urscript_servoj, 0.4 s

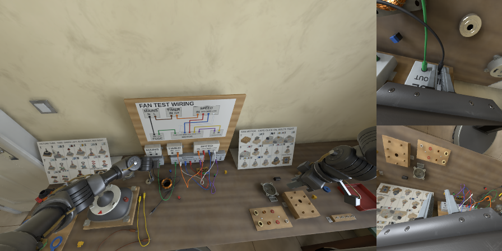R joints 68 89 -71 138 -77 -6 109, 325 -448 352, 17 11 -98, -48 88 1, 28. L joints 42 23 -68 66 -31 -45 92, 620 202 66, 47 0 -88, -1 100 -1, 9. Torso joints 921. Base. Camera 134 -6 864, 74 -6 -67, -7 -100 0
servoj([1.1857, 1.5511, -1.2461, 2.4039, -1.3449, -0.1042, 1.9032]) # right
rq_move(189) # right
servoj([0.7331, 0.3986, -1.1905, 1.1536, -0.5454, -0.7918, 1.6125]) # left
rq_move(233) # left
set_torso([0.921])
set_base([0.000, 0.000, 0.0000])

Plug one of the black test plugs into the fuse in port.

servoj([1.1859, 1.5466, -1.2459, 2.3989, -1.3470, -0.1038, 1.9027]) # right
servoj([0.7599, 0.3791, -1.2124, 1.0989, -0.5459, -0.7582, 1.6170]) # left
rq_move(255) # left
set_base([0.000, 0.000, -0.0003])
